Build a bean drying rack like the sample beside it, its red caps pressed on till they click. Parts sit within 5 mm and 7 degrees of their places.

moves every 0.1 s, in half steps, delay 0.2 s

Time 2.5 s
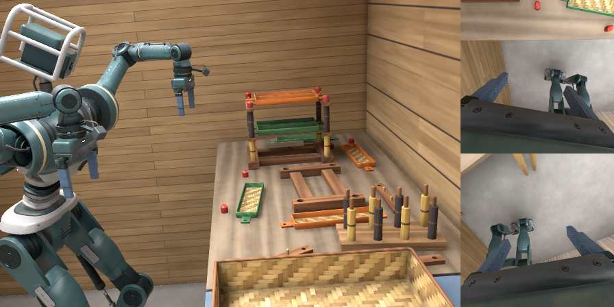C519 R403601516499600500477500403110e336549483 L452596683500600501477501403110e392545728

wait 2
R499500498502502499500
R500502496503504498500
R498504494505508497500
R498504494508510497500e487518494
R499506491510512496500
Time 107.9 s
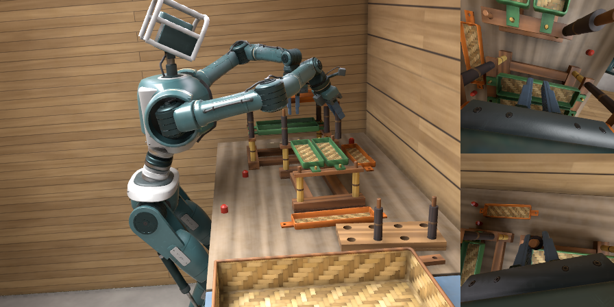C519 R590607670548586519537499407021e526567597 L553611703500600500400500500018e507555762

R497494521
hold
hold
hold
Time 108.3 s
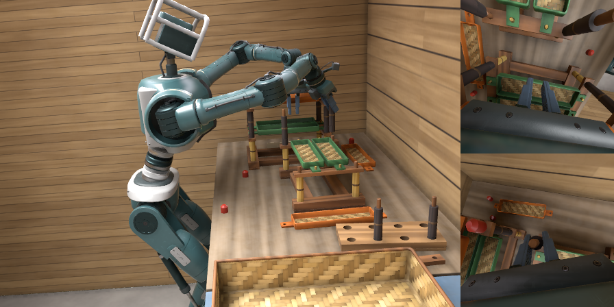C519 R588605679547585522543500410021e526567602 L553611703500600499400500500018e507555762

hold
hold
R501502497
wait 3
R498510501
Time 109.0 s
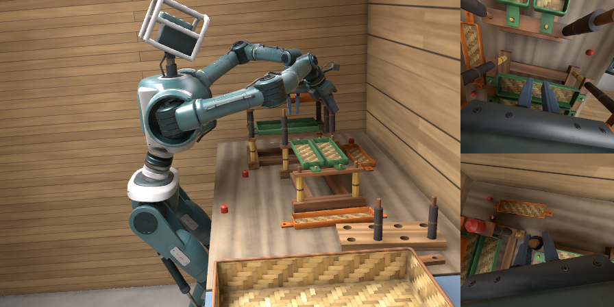C519 R588605679547585522543500410021e526567601 L553611703500600499400500500018e507555762

R497520502499500498500
R498522501
R500516500
R502516499
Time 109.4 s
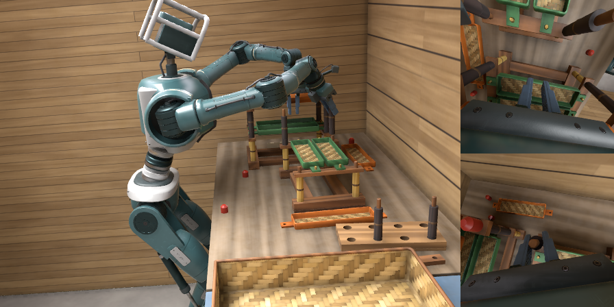C519 R588609679548585522543499410021e527569601 L553611703500600499400500500018e507555762

R500520500
R500522500
R500518500
R500510500
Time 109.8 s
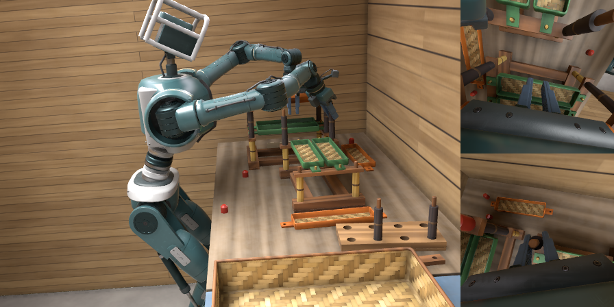C519 R588612679548585522543499410021e527570601 L553611703500600499400500500018e507555762

hold
hold
R500500500502500499515
hold
R500500500500500500500
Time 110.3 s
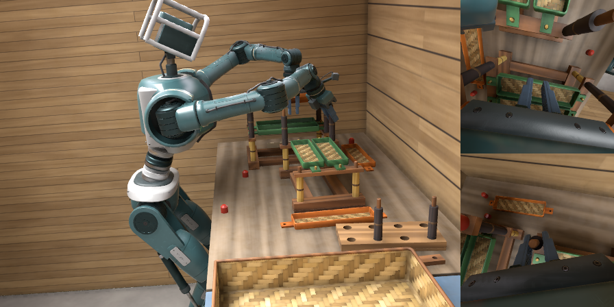C519 R588614679548585522543499410021e527571600 L553611703500600499400500500018e507555762

hold
R500496500
R500476500
R500452500500500500510
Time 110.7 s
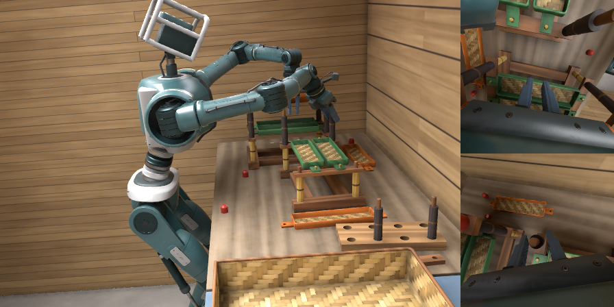C519 R588614679548585522543499410036e527571600 L553611703500600499400500500018e507555762

R498432501
R498424497500502500500
R494440483498510504500
R488468463496520509500
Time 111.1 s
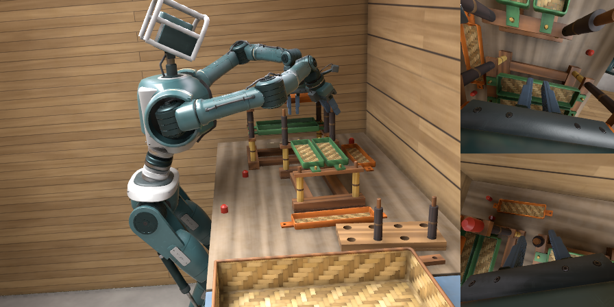C519 R588602679548585522543499410046e526565601 L553611703500600499400500500018e507555762

R482498431495538515500
R474518403495554522500
R469530394497562525500
R469534394498566527500
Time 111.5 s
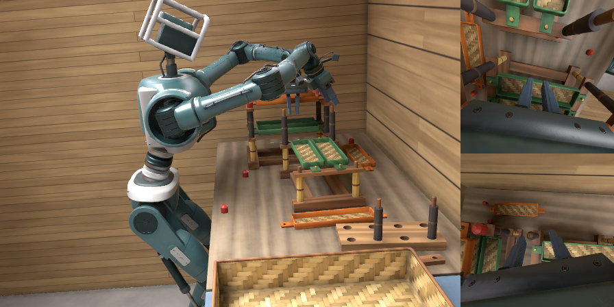C519 R585598668544589509522500402046e524561596 L553611703500600499400500500018e507555762

R467534395501566528500
R465532397505564527500
R466530398509564525500
R467528400511564524500
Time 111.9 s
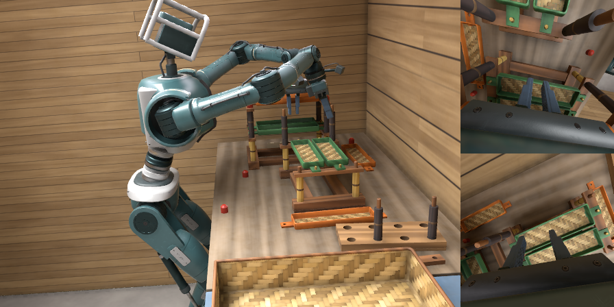C519 R577604644525596493473500404046e523563584 L553611703500600499400500500018e507555762

R467524407514560522500
R472522418513554518500
R479516440510540512500
R486510464507524507500
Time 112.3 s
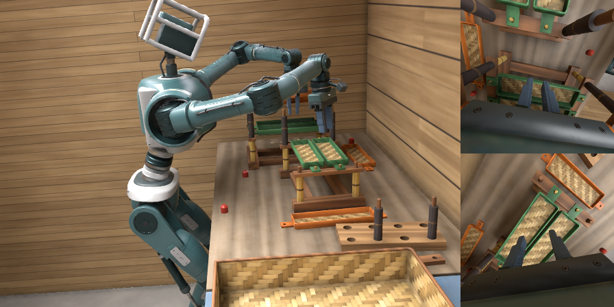C519 R570610623505600495432500427046e518568568 L553611703500600499400500500018e507555762

R495504484504512502500
hold
hold
hold
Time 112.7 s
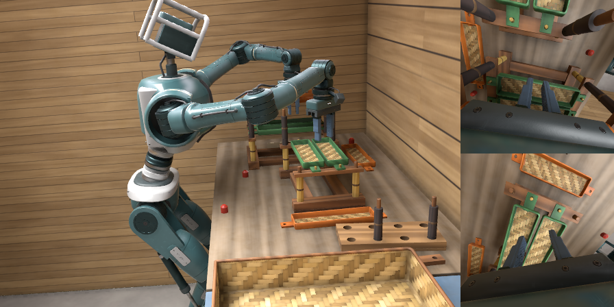C519 R568612616500600499421500439046e516569563 L553611703500600499400500500018e507555762

hold
B499499501
B498496504
B497492508
B495487512
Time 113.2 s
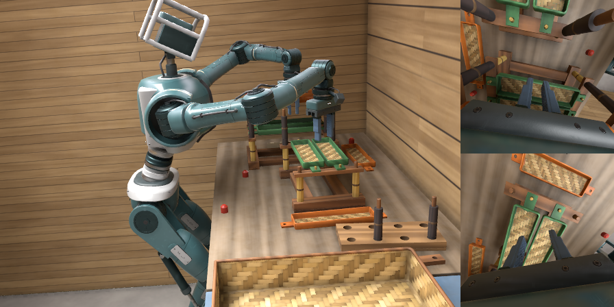C519 R568612616500600499421500439046e516569563 L553611703500600499400500500018e506555761

B492483515
R499500498 B491479519
B490476522
B489472525
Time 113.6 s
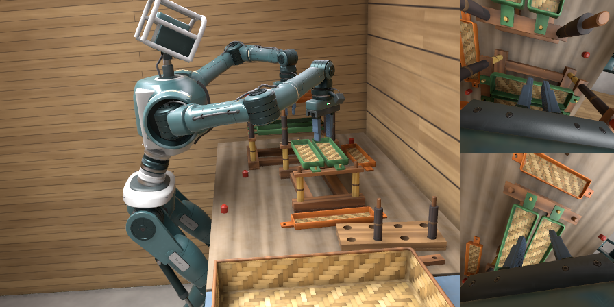C519 R566612615500600499424500435046e518569559 L547611701500600499400500495018e499555757

B487470528
B486467531
L500500500 B486465532
B485464533
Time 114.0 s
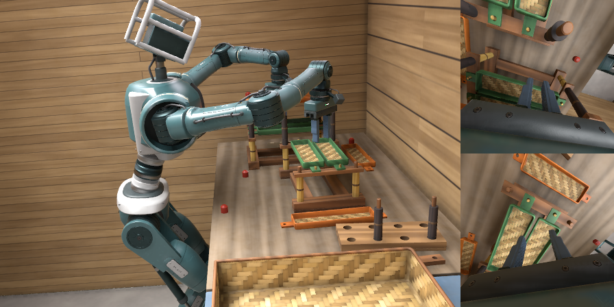C519 R564612613500600499430500429046e520569553 L538611697500600499401500487018e484555749

B485463534
B485463535
B485463535
B485463534
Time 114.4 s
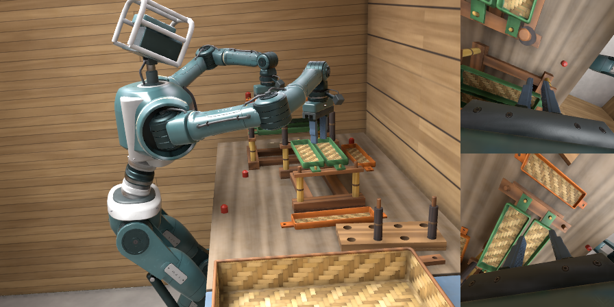C519 R562612610500600499438500422046e525569546 L527611690500600499403500476018e468555737

B485464532
B486466531
B487469529
B488471527
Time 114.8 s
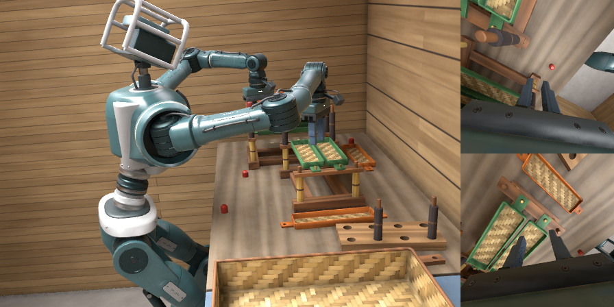C519 R560612607501600499445500417046e528569541 L518611684500600499405500468018e457555726

B489474524
B490477521
B492481518
B494485515
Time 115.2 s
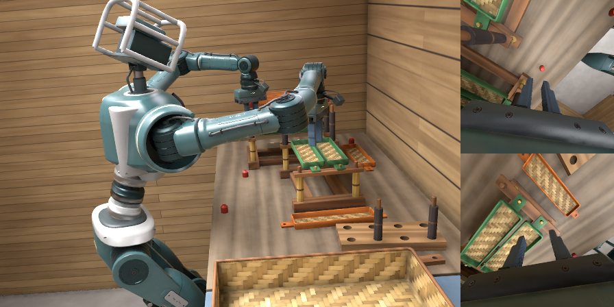C519 R559612604501600499452500412046e533569535 L510611677500600499409500460018e444555712

B495489511
B497493506
hold
hold
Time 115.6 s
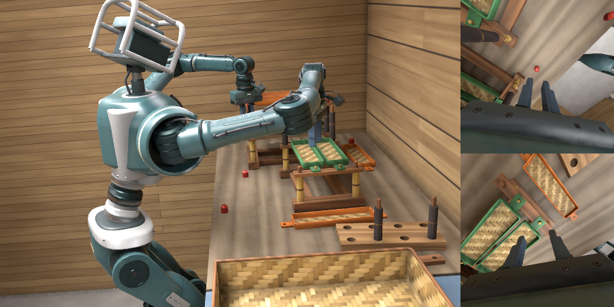C519 R559612603501600499456500410046e535569533 L507611675500600499410500456018e441555708

hold
hold
hold
hold
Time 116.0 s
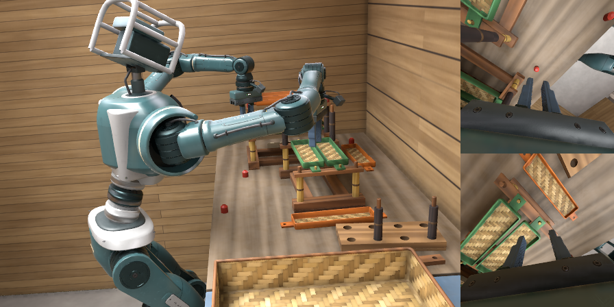C519 R559612603501600499456500410046e536569533 L507611674500600499410500456018e440555707

hold
R514502484498500497500
R531506466496500493500
R553512445495500489500
R570516427493500485500
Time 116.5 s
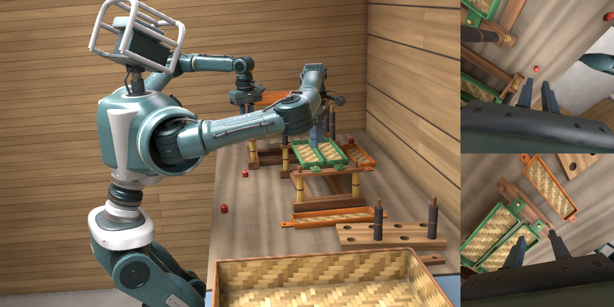C519 R561612601502600498455499410046e536569532 L507611674500600499410500456018e440555707

R579518415492500484500
R579518412492500484500
R582516413491500482500
R582516413491500482500
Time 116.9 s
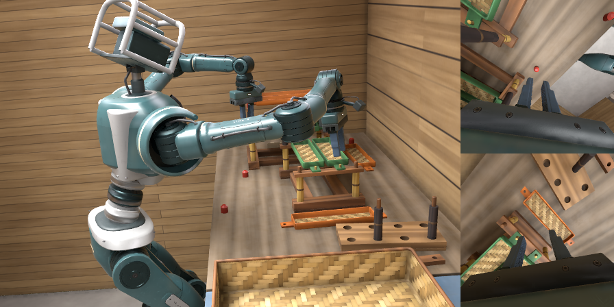C519 R576616584513599493455500410046e535571523 L507611674500600499410500456018e440555707

R582516413491502482500
R582516413491502482500
R580518414491500482500
R582516413491500482500
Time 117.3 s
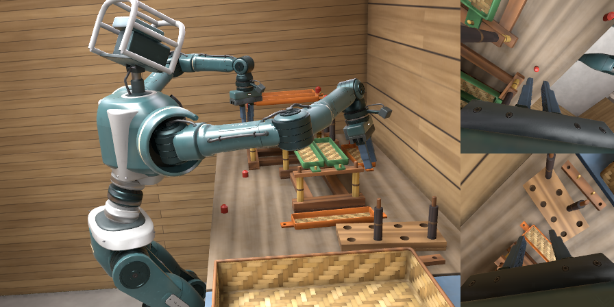C519 R597620562527595486455500411046e532574514 L507611674500600499410500456018e440555707

R582516413491500482500e493504485
R580516414491500482500
R574512422492500484500
R564512433493500485500
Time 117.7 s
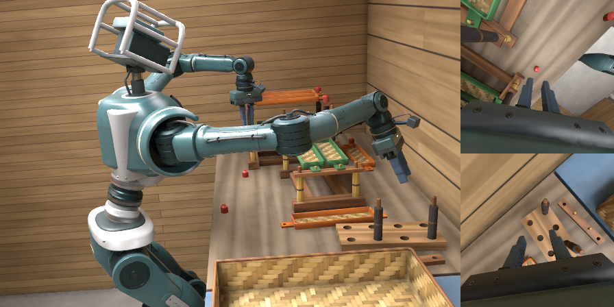C519 R615624543539590479455499411046e531576511 L507611674500600499410500456018e440555707

R545508452495500489500
R528504470497500492500
R514502489
hold
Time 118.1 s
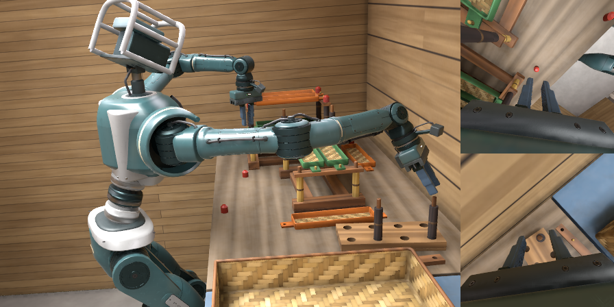C519 R625626531546585476455499411046e532578512 L507611674500600499410500456018e440555707

R501500502
hold
R500504500
R498522501
R498546501
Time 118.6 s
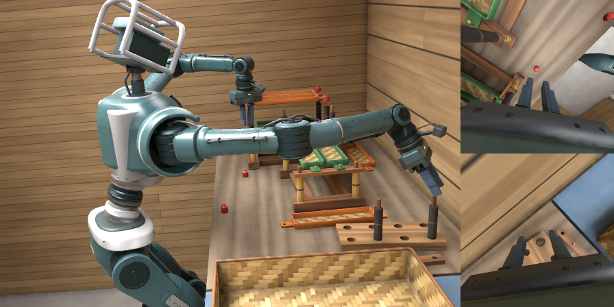C519 R626626531547585476455500411046e532578512 L507611674500600499410500456018e440555707

R500566500
R500574500
R500560500
R500540500
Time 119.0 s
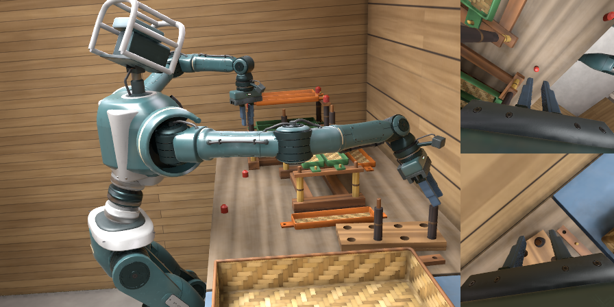C519 R626635531547585476455500411046e532582512 L507611674500600499410500456018e440555707

R500518500
hold
hold
hold
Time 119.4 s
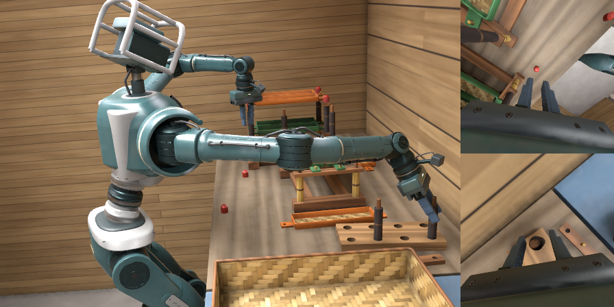C519 R626644531547585476455500411046e533586513 L507611674500600499410500456018e440555707

R500500500
R500500500500500500460
R500500500500500500460
R500500500500500500460
R500500500500500500466
hold
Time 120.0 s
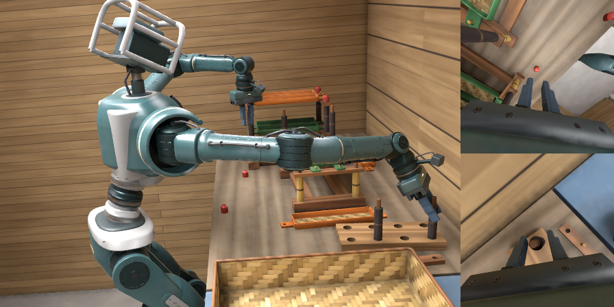C519 R626644531547585476455500411030e533586513 L507611674500600499410500456018e440555707

hold
R500488500
R500466500
R495442510500498500500
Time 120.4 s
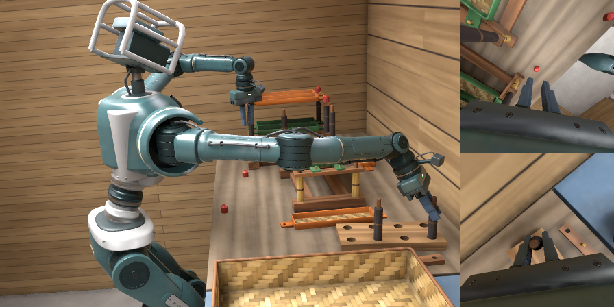C519 R626644531547585476455500411021e533585513 L507611674500600499410500456018e440555707

R484426531500494500500
R476428555500488500500
R465446579500484500500
R459460592500482500500
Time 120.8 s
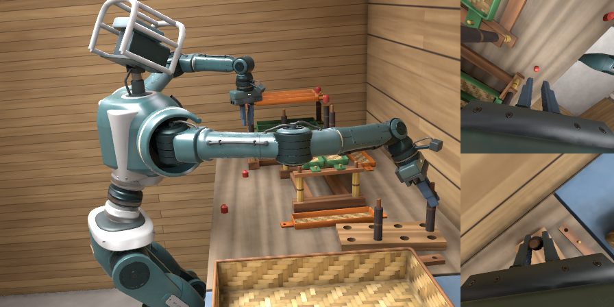C519 R624631535548585478458500409021e532579511 L507611674500600499410500456018e440555707

R457464596500480500500
R457466596500480500500
R457468596500480500500
R457468596501480502500e508476531
